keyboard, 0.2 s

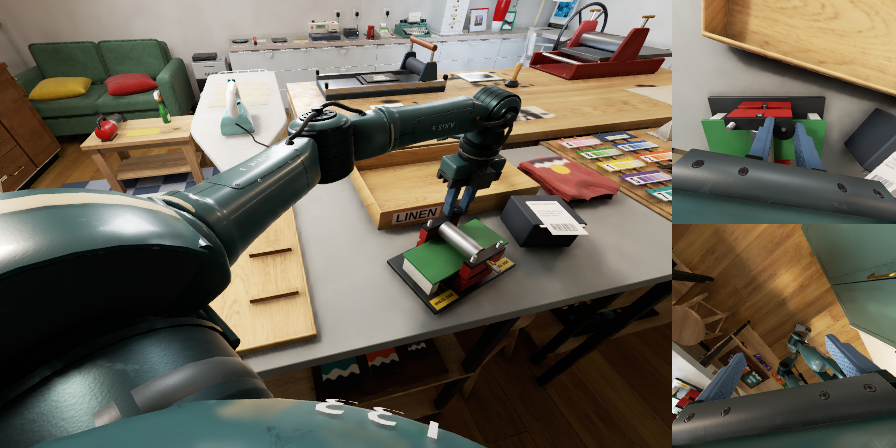R 463 236 -105, -1 100 -1, -16 -1 -99, 110. L 258 379 473, -1 100 0, 96 1 29, 28. Base. Head 41 42. Camera 1330, 0 67 74, 100 0 0

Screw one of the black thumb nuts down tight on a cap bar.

L> d1 k1 e22 x4
